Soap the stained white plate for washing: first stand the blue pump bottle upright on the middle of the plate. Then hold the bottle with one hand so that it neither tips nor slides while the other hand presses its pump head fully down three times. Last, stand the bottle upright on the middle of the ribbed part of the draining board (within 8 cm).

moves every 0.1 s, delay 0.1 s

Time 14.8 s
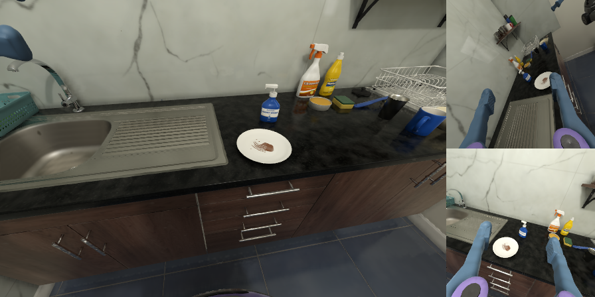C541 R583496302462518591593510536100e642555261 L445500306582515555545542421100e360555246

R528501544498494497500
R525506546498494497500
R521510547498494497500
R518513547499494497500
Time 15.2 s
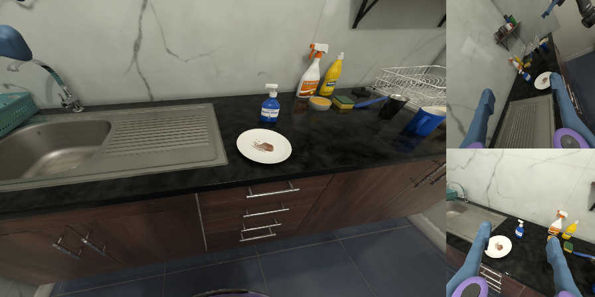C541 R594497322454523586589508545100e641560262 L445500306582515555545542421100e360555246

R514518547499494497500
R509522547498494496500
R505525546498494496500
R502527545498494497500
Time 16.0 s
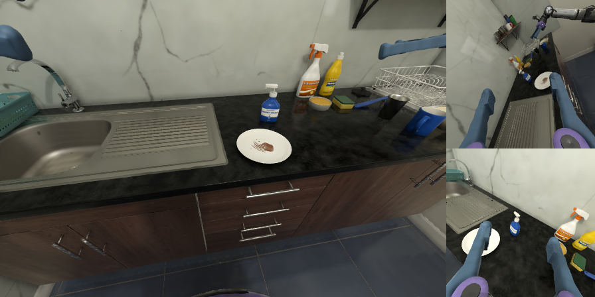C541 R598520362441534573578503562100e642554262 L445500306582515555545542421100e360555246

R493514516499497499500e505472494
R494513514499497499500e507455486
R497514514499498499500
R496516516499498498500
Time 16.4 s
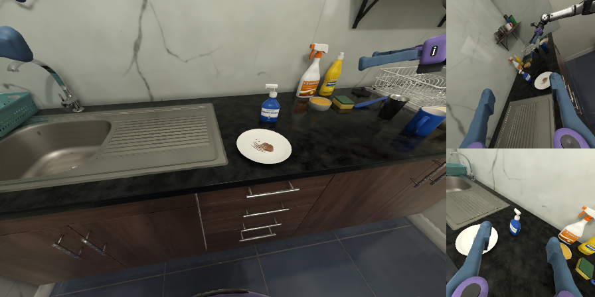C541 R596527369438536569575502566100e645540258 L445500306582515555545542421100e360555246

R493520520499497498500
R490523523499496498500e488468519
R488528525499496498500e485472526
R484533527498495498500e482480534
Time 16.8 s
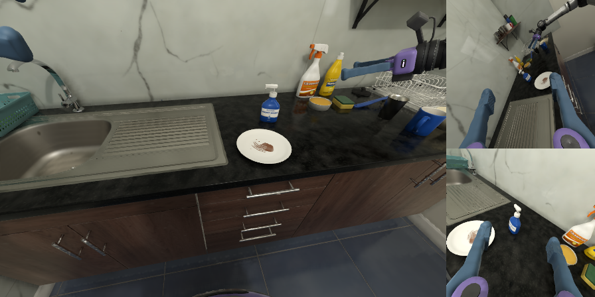C541 R593536378436540566572501570100e641519261 L445500306582515555545542421100e360555246

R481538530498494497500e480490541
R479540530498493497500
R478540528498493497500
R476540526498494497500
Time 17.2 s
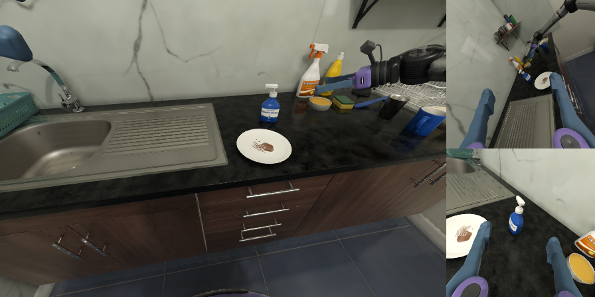C541 R584552392431545558564500576100e632514279 L445500306582515555545542421100e360555246

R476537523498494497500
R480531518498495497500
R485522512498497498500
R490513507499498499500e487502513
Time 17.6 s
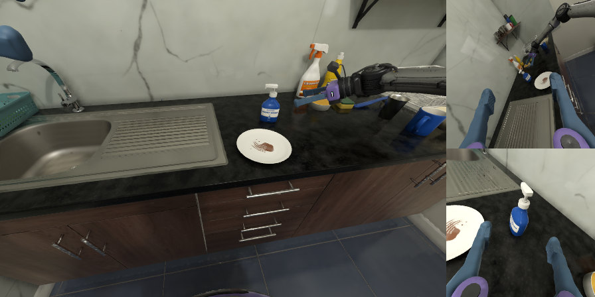C541 R574568401429549550558500582100e622519295 L445500306582515555545542421100e360555246

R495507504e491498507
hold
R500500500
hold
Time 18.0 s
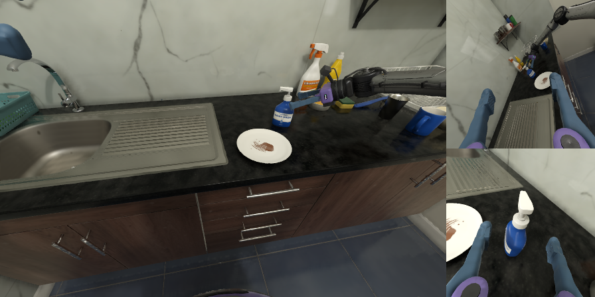C541 R572570403429550549557500582100e618519299 L445500306582515555545542421100e360555246

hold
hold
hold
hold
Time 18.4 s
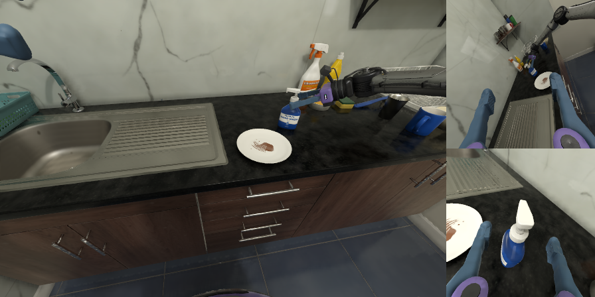C541 R572570403429550549557500582100e618519299 L445500306582515555545542421100e360555246

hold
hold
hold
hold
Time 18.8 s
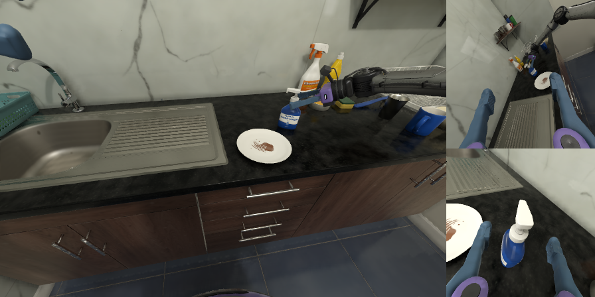C541 R572570403429550549557500582100e618519299 L445500306582515555545542421100e360555246

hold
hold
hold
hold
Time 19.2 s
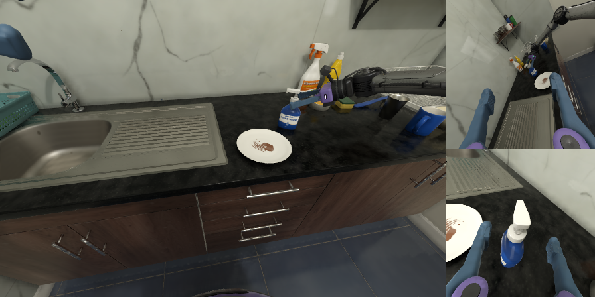C541 R572570403429550549557500582100e618519299 L445500306582515555545542421100e360555246

hold
R498510499501502501493
R496520499502505502500e504505498
R495526500502507503500e503507500
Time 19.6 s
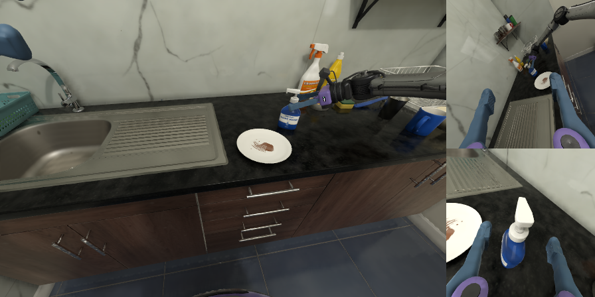C541 R571573402429549551559500581100e618520299 L445500306582515555545542421100e360555247

R494528501503508504500e500507503
R495526502e493502506
R496520502501502501500e486496511
R497512502e487495509
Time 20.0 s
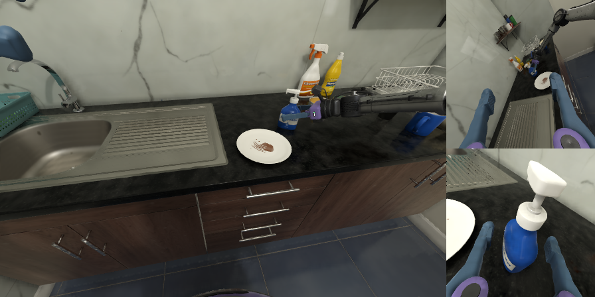C541 R569585403432544559565500576093e618522300 L445500306582515555545542421100e360555246

R498506502500501500500e491496506
R499503501e495498503
hold
hold
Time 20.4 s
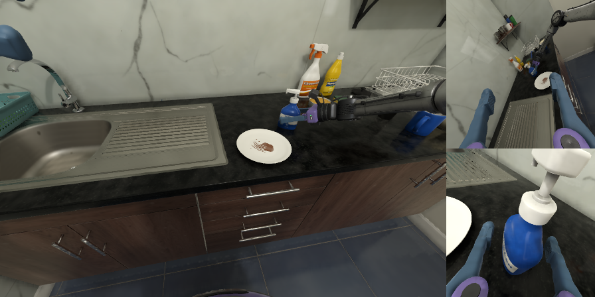C541 R568587403433544559566500575093e613520303 L445500306582515555545542421100e360555246

R500500500500500500460
R500500500500500500460
R500500500500500500460
R500500500500500500460
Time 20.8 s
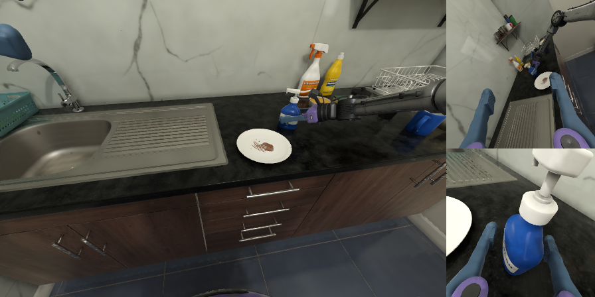C541 R568587403433544559566500575072e613520303 L445500306582515555545542421100e360555246

R500500500500500500481
hold
hold
hold
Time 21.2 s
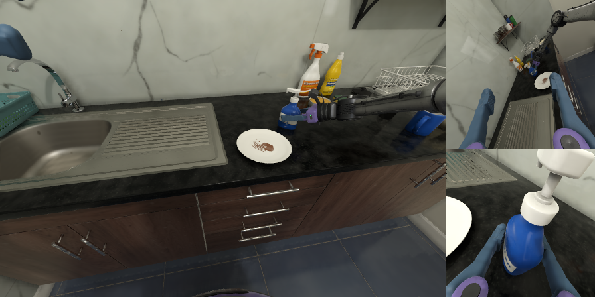C541 R568587403433544559566500575051e613520303 L445500306582515555545542421100e360555246

hold
hold
R499493499 L507507507499501500500
R496485496500499500500 L514514515497502501500
R490479489500497500500 L521521523495504501500
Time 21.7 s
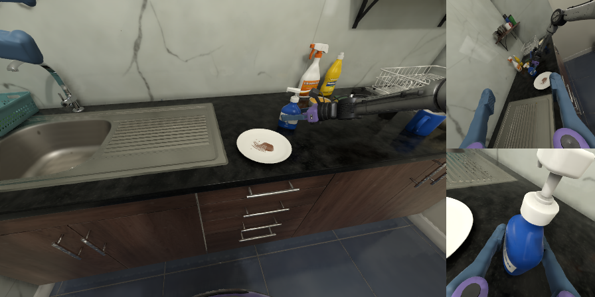C541 R568585403433544559566500575050e613519303 L447502308583516554544541420100e361555247

R483478481500495500500 L527528529494505501500
R479481478500494500500 L530531531493505501500
R478485476500494500500 L530531531493504502500
R477489474500494500500 L530531531494504502500
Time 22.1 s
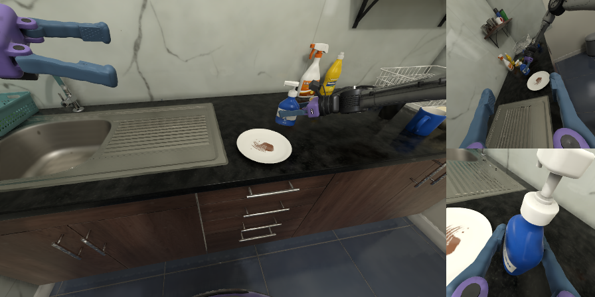C541 R560577395429544554561500580050e616512298 L459514321586522546537533413100e367559259

R477492474500494500500 L531531530494505502500
R476495474500494500500 L531532530493505501500
R476497473500493500500e502493495 L530532530493504501500
R476498473500493501500e501494496 L530532529493504502500
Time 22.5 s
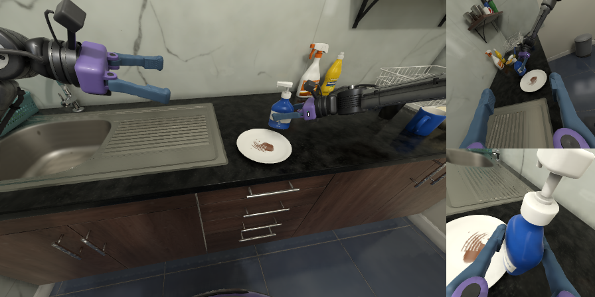C541 R550574383424544548553500585050e618508294 L473528335589529536529525408100e378564271

R476500473500494500500 L531532528493504502500
R476504474500494500500 L532533528494504502500
R477506475500494500500 L532533527494505501500
R482509479499495500500 L532533526493505501500
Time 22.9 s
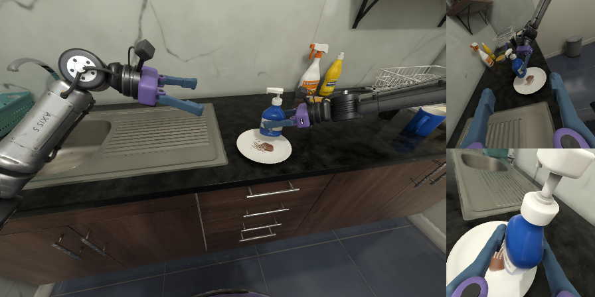C541 R539575371420544541545499589050e619507292 L487543347590534526522516404100e391567281

R487510485499497500500 L533534525493504502500
R493509492500498500500 L534534522494504502500
R498507497 L533533519494504501500
L529529515494503501500
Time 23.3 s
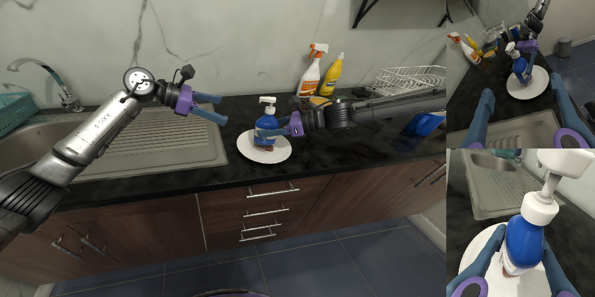C541 R534580366418544537541500591050e620510293 L502558358591539515514506401100e407569289

L523523509496502501500
L515516504498502501500
L508509502498501501500
R500500500 L504504501
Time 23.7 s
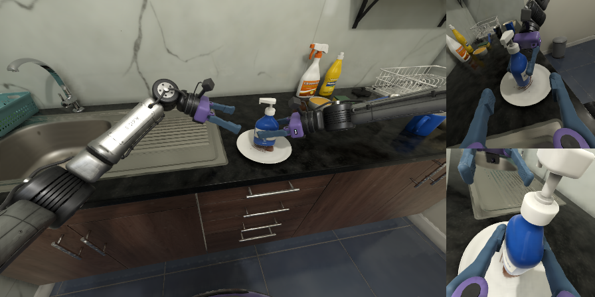C541 R534580366418544537541500591050e620510293 L511568361591541509509500400100e418569293

hold
hold
hold
R500505500
R501510500
